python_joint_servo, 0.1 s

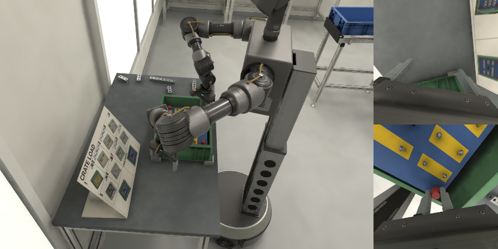R joints 87 -1 -120 127 -67 -19 -22, 302 -66 95, 0 -1 -100, 84 -55 0, 23. L joints 95 59 -124 121 -63 -13 -139, 390 390 112, 0 0 -100, 96 -30 0, 110. Torso joints 872. Base. Camera 130 1138 1096, 16 -71 -68, -96 -26 5
right.servo_j([1.519, -0.021, -2.093, 2.210, -1.172, -0.339, -0.388])
right.gripper.move(0.023)
left.servo_j([1.653, 1.022, -2.164, 2.106, -1.091, -0.220, -2.424])
left.gripper.move(0.110)
torso.move(0.872)
base.move(0.000, 0.000, 0.000)

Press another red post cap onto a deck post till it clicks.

right.servo_j([1.493, -0.021, -2.106, 2.187, -1.168, -0.359, -0.407])
right.gripper.move(0.000)
